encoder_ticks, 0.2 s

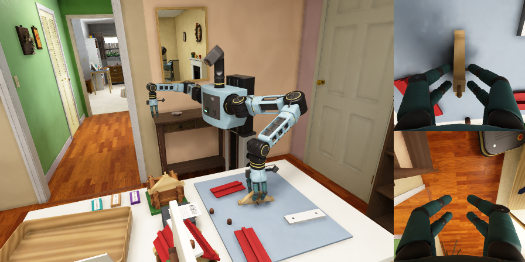R joints 96 109 -88 108 90 -98 -76, 310 -538 160, 0 0 -100, 26 96 0, 26, tips 18 -21 131, 19 21 131, -19 22 131, -19 -21 131. L joints 65 121 -89 114 -87 66 61, 236 550 53, 0 0 -100, 37 93 0, 30, tips 18 23 131, 19 -23 131, -19 -23 131, -19 23 131. Torso joints 657. Base. Camera 831 1173 674, -43 -83 -36, -88 48 -5
3135,3286,1048,3276,3077,936,1188,26,18,-21,131,19,21,131,-19,22,131,-19,-21,131,2791,3427,1032,3350,1059,2801,2743,30,18,23,131,19,-23,131,-19,-23,131,-19,23,131,657,0,0,2048

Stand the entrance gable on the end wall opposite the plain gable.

3135,3286,1048,3276,3077,936,1188,26,18,-21,131,19,21,131,-19,21,131,-19,-21,131,2791,3427,1032,3350,1059,2801,2743,21,18,18,131,19,-19,131,-19,-18,131,-19,17,131,657,0,0,2048
